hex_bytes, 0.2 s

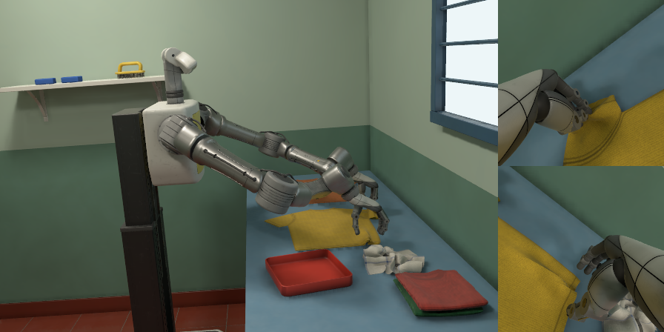R 380 630 1636, 0 100 0, 100 0 0, 63, tips 12 11 134, 25 91 136, 6 90 136, -11 91 132. L 449 638 1936, 0 100 0, -100 0 -1, 0, tips 20 -55 130, 28 -62 137, 6 -47 129, -11 -52 132. Base. Camera 1482, -2 22 98, 100 7 0

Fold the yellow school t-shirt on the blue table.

8167FA80182D7FE89E8DA80E8538008007A78008007AB8008007AD800800800800800800800FFF8008008008008008007F580C807800800800800800800
